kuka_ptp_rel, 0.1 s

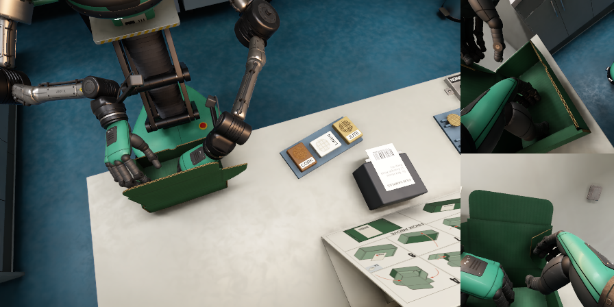R joints 52 34 -58 114 -2 -67 96, 589 -30 984, 54 40 -74, 84 -35 42, 44, tips 15 18 124, 21 77 126, 4 76 125, -13 76 121, -28 78 109. L joints 67 26 -57 68 88 -74 -57, 568 68 868, 1 1 -100, -6 100 1, 43, tips 15 -18 124, 21 -76 125, 4 -75 125, -12 -76 122, -27 -78 109. Torso joints 251. Base. Camera 844 94 1565, -39 10 -92, 29 96 -2

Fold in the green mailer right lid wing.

R: PTP_REL {A1 -0.11, A2 3.37, A3 1.14, A4 1.26, A5 5.83, A6 3.38, A7 -2.43}
R: GRIP(44.0)
L: GRIP(48.5)
